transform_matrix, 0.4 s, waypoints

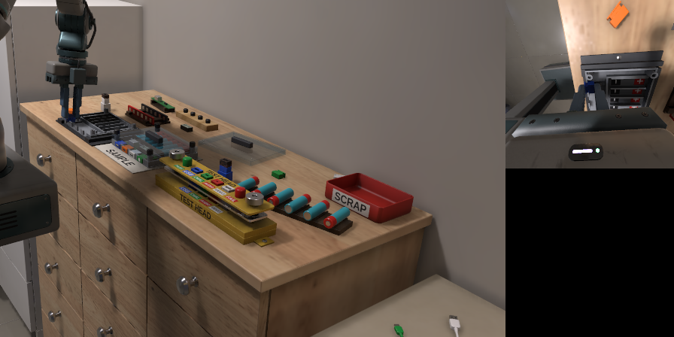R 412 338 936, -11 -4 -99, 99 -5 -11, 17. Base. Camera -175 -923 1336, 65 67 -36, 74 -67 7
matrix: 0.049 0.992 -0.114 0.412 0.998 -0.055 -0.044 0.338 -0.050 -0.112 -0.992 0.936; gripper: 0.017
base: 0.000 0.000 0.000

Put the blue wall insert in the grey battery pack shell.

matrix: 0.049 0.991 -0.122 0.410 0.997 -0.055 -0.049 0.334 -0.055 -0.119 -0.991 0.934; gripper: 0.000
base: 0.000 0.000 0.001
